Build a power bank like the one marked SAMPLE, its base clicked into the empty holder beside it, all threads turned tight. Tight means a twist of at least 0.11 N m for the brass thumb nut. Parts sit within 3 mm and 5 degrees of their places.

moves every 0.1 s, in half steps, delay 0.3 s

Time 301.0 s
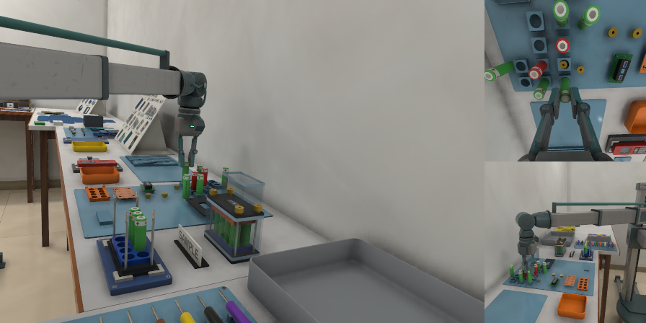C511 R464550496500600500413500451017e455494473

R506474369
R506480365
R506480365
R506480365
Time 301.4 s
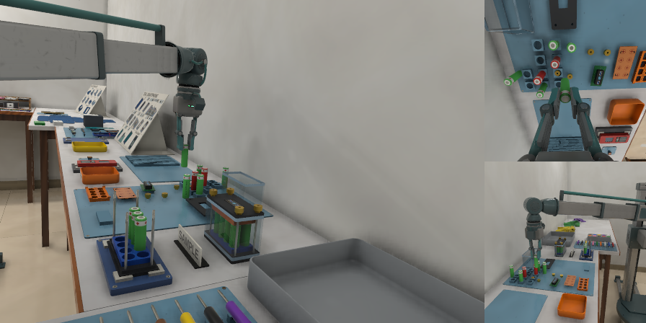C511 R465537482500600500413500451017e455482459

R505480366
R506480365
R506480365
R506480365
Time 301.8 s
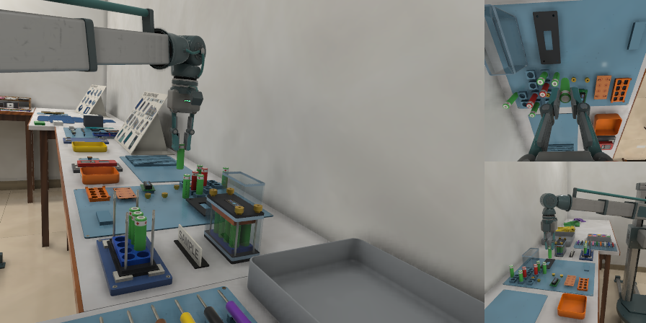C511 R466533458500600500413500451017e455479436

R505482366
R505480366
R505480366
R506480365
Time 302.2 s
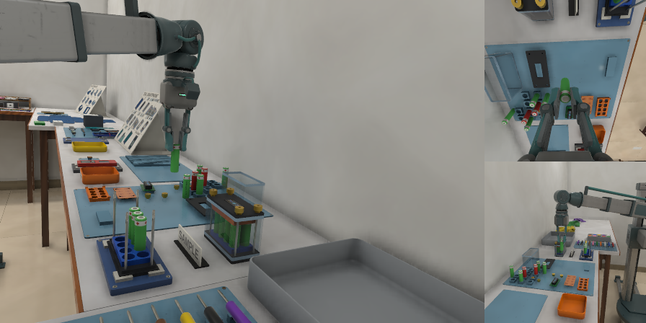C511 R467530434500600500413500451017e454477413

R507480367
R506480365
R506480365
R506486368
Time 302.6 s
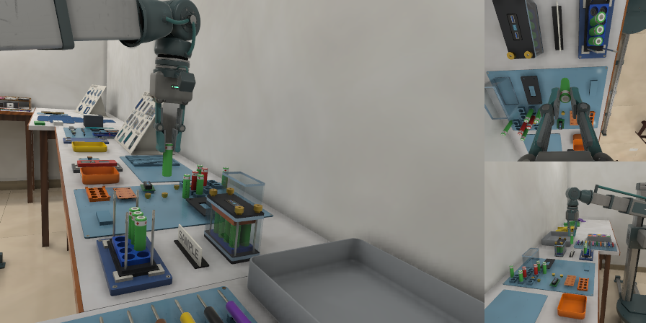C511 R468526410500600500413500451017e454474390

R505512379
R504548400
R504586436
R502608468
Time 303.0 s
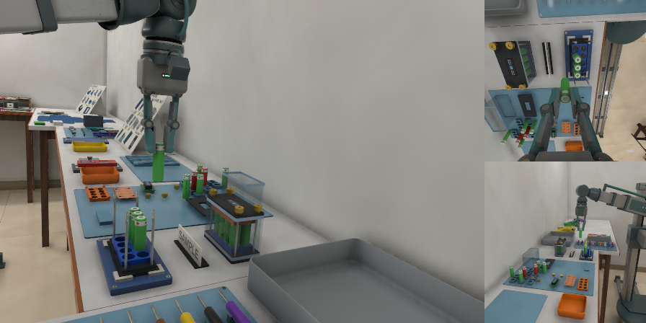C511 R469522386500600501413500451017e453472368

R502606490
R499586498
R500552500
hold
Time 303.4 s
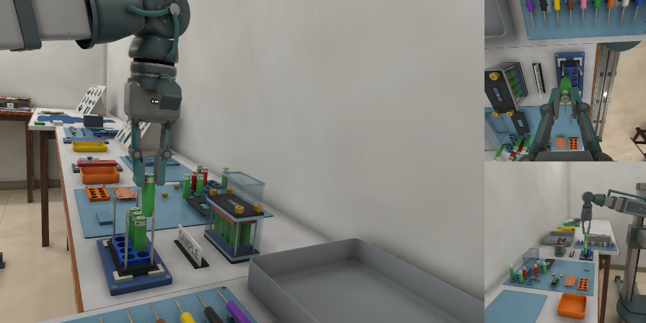C511 R470535372500600500413500451017e452483355

hold
hold
R498502501
R496504502
